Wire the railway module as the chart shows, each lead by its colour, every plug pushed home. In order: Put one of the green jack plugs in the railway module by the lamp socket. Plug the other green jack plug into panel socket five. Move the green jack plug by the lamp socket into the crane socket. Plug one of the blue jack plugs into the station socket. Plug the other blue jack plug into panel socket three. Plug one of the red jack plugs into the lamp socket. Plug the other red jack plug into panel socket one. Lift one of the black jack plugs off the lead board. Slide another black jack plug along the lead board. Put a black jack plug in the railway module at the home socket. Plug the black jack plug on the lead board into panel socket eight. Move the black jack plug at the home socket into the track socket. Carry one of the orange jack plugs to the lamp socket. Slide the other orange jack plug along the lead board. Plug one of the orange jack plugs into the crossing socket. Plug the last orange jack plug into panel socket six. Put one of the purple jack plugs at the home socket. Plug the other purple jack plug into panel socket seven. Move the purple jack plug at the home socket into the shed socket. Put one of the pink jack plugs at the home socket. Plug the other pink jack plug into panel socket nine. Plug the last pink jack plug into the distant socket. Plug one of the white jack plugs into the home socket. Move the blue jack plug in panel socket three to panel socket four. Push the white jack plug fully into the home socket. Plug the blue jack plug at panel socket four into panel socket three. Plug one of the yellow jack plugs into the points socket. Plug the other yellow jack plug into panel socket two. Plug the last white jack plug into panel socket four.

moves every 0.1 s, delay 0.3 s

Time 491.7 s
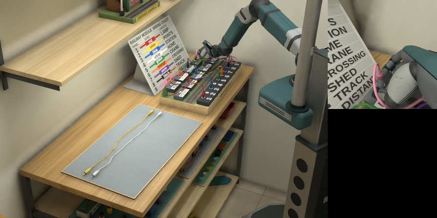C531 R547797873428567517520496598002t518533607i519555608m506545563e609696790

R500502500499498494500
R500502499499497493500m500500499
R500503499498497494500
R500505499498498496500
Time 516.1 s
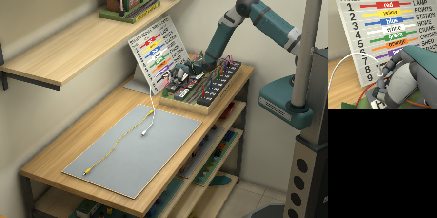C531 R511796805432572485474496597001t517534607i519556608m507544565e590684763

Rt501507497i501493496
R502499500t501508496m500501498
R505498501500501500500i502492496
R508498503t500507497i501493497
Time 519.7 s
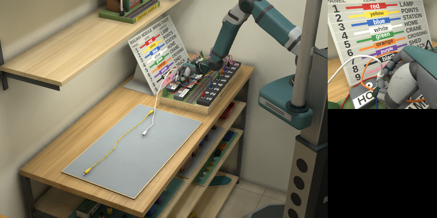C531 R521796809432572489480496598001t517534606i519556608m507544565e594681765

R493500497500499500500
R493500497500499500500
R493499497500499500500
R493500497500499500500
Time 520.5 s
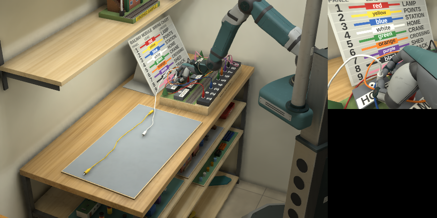C531 R518796807432572488478496597001t517534606i519556608m507544565e593682764

R496500499500499500500
R496500499
R496500498
R495500498
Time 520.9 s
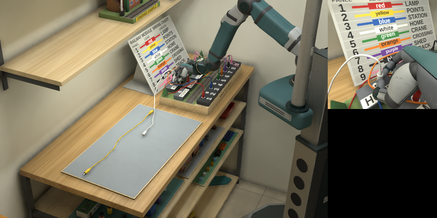C531 R516796807432572487477496597001t517534606i519556608m507544565e592682764

R495499499500499500500
R495499499
hold
R499500499
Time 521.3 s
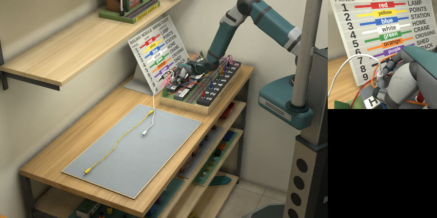C531 R514796806432572486476496597001t517534606i519556608m507544565e592683764

hold
hold
hold
hold
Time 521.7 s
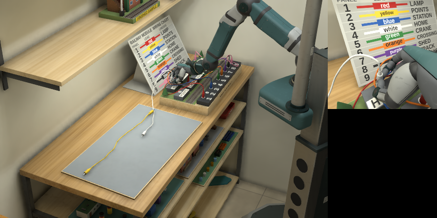C531 R513795806432572486475496597001t517534606i519556608m507544565e591683763

R497500498501498498500
R494500496502496495500
R493499495503494494500
R494498495503495494500
R498499498502497496500
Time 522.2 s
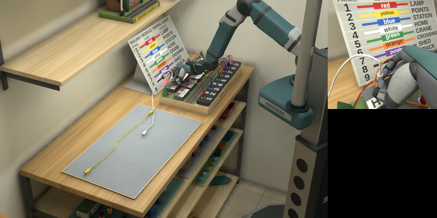C531 R512795805434574485474495596001t517534606i519556608m507544565e591682763

R501500501
R503500503
R504500503500501500500
R504499502
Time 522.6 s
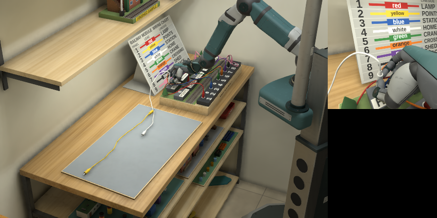C531 R511795804440579484468494594001t517534606i519556608m507544565e591682762

R504499502
R504500503500501500500
R504500503
R507500503500501500500
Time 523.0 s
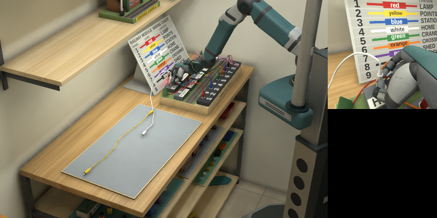C531 R512795805440579485468494595001t517534606i519556608m507544565e592681762

R510500503500502500500
R511500504
R511500504500502500500
R511499504500502500500
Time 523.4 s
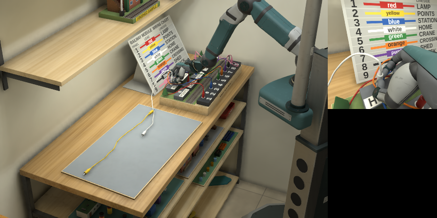C531 R515795806440579486470494595001t517534606i519556608m507544565e593680763

R510500503
R507500501
hold
hold
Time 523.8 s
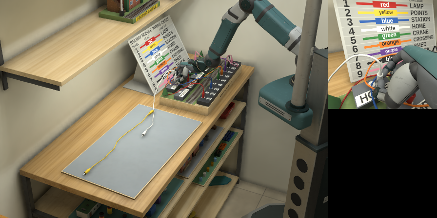C531 R519795808440579487472494596001t517534606i519556608m507544565e594679764

hold
R497498500
R494496499
R491496498500499500500
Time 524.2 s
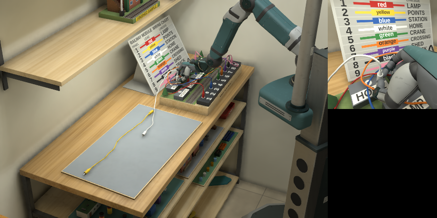C531 R520795808440579487473494596001t517534606i519556608m507544565e595679764

R490497497500499500500
R489499497500498500500
R489500497
R490500497500499500500
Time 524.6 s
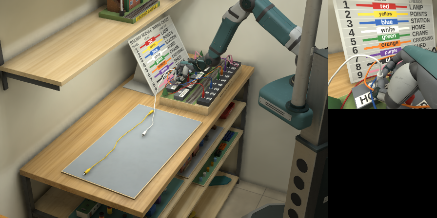C531 R517794807440579486471495596001t517534606i519556608m507544565e594679763

R491501497500499500500
R493503498500499500500
R497505499
R504504500
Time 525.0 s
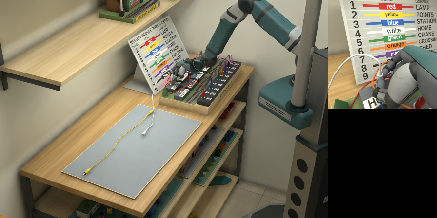C531 R512794806440579485469495595001t517534606i519556608m507544565e592680762

R509501502500501500500
R511500503500502500500
R511500504
R511500504500502500500
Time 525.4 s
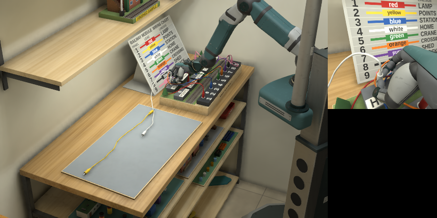C531 R514796806440579485469495595001t517534606i519556608m507544565e592681763

R512500503
R511500503500502500500
R508500503
R502500501
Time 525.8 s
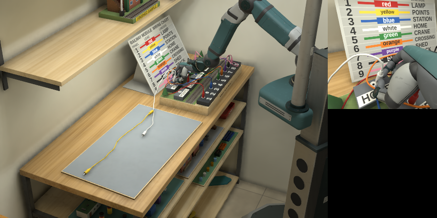C531 R518796807440579487472495596001t517534606i519555608m507544565e594680764

R496499499500499500500
R493499498
R492500498500499500500
R494500498500499500500
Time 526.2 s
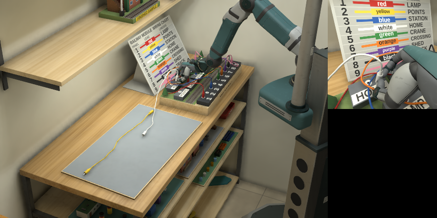C531 R519795808440579487472495596001t517534606i519555608m507544565e594679764

R495500498
R495499498500499500500
R495500499
R495500499
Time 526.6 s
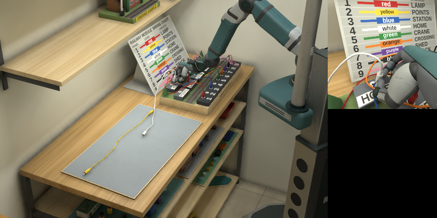C531 R517795807440579486471495596001t517534606i519555608m507544565e593680763

R496500499
R495499498500499500500
R495499498
hold
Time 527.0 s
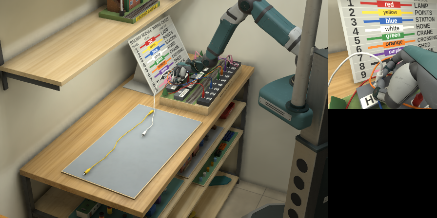C531 R515795806440579485470495595001t517534606i519555608m507544565e593681763

R499500500
hold
hold
R501499500502497496500
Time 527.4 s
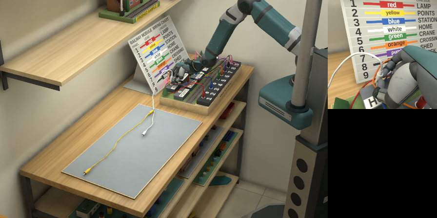C531 R513795806440579485470495595001t517534606i519555608m507544565e592681763

R502498500503494492500
R502498500503493490500
R501499500503494491500
R501501500
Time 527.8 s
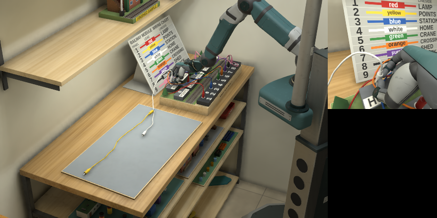C531 R514795806445582485466495594001t517534606i519555608m507544565e593680762

R500503500
R500505500500500499500
R500504500
R500502500500500500500
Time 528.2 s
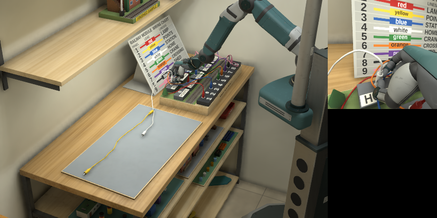C531 R515796806453587484460495592001t517534606i519555608m507544565e593679762

R501501500
hold
hold
hold
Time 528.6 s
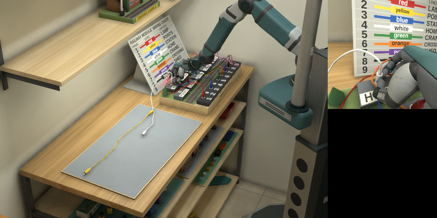C531 R515797806453587484460495592000t517534606i519555608m507544565e593680763

R500502500
R499503500
R499504500t501504498i501496498
hold
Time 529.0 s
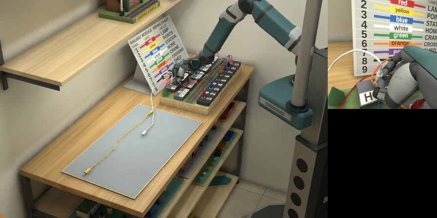C531 R515797806453587484460495592000t517534606i519555608m507544565e593680763

R500502499t501505498i501495498
Ri501495497m500501499
Rt500506498i501494497
Rt500507497i501493496m500501498
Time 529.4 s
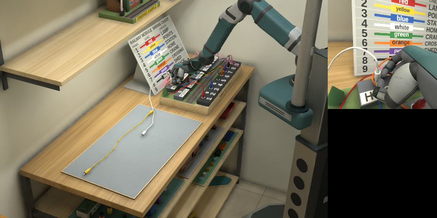C531 R514798806453587484460495592000t518535606i519555608m507544565e592681763

Rm500500499
Rt500505498i501496498m500500502
Rt500501499i500502499m500500506
R500500500t500498501i500506500m499499510
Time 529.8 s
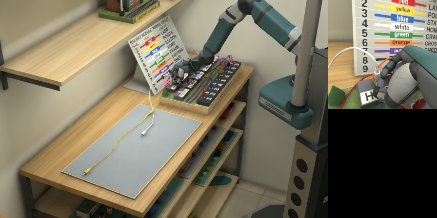C531 R514798806453587484460495592000t518535606i519555608m507545563e592681763

Rt500497501i499506500
R499499500t500497500m500499504
R498499499m500500502
R497499499500499500500
R497499498m500500501
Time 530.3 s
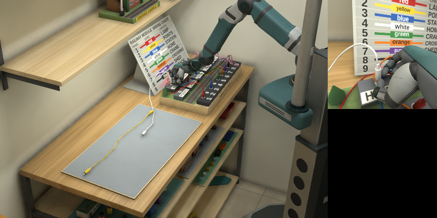C531 R514798806453587484460495592004t518533607i518561608m506544573e592681763

R497499498
hold
R499499500
hold
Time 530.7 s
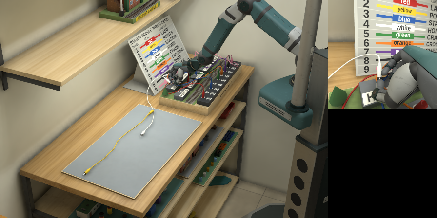C531 R513798805453587483459495591005t518532606i518562608m506544574e592681762

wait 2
R501494500t500496501i500503500
R502487500
R502481501501498498500t500497500
R502479501502496496500
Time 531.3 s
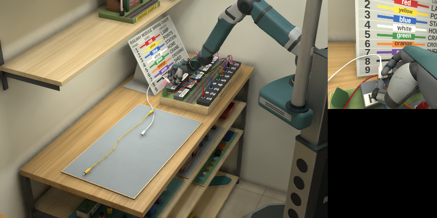C531 R513797805453587483459495591006t518532606i518562608m506544574e592680762

R501481501504493492500
R500486501505490489500
R498490501506487487500
R496494500507486487500
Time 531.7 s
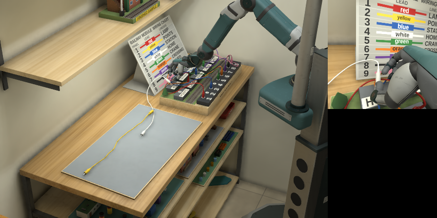C531 R514790805457589484456495590011t518529606i518565608m506544574e596675760

R495496500507483485500
R495497500507480483500
R495497501507478482500
R495498501507478483500
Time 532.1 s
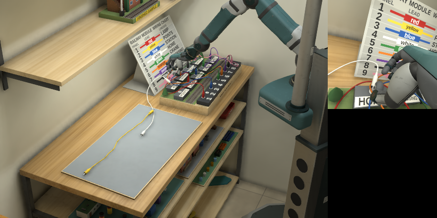C531 R513786806481597487436498577011t518529606i518565608m506544574e596674759

R494499500506477484500
R494500499506476484500
R494500499505476485500
R494500500504476485500
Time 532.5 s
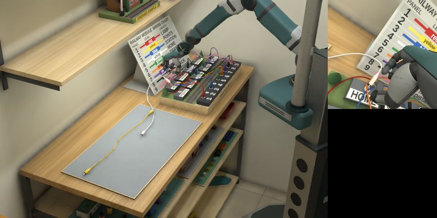C531 R513786806506600494418508557011t518529606i518565608m506544574e593677759

R494501500504475486500
R494501500503475486500
R494501500502475487500
R494502500501475487500
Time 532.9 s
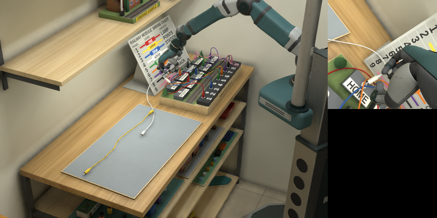C531 R511786807528596506407525526011t518529606i518565608m506544574e589683760

R494503499501477489500
R495504500500481491500
R496505501500483493500
R496507501500484493500
